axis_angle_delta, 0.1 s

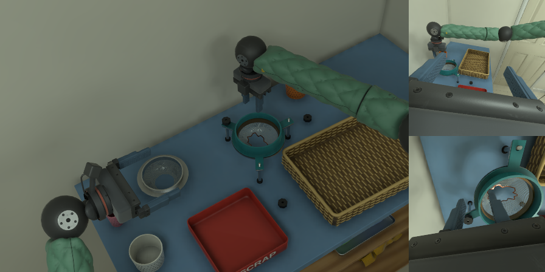R 1026 -208 143, -1 0 -100, -97 -25 1, 44. L 726 195 439, 10 -99 -13, -99 -9 -8, 110. Camera 108 327 1288, 59 -23 -77, -47 -88 -9

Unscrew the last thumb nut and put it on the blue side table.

right position: 1.3 4.9 0.8; rotation: 0.00 -0.02 -1.00 24.5
left position: 0.0 0.0 0.0; rotation: 0.58 -0.75 0.32 0.1
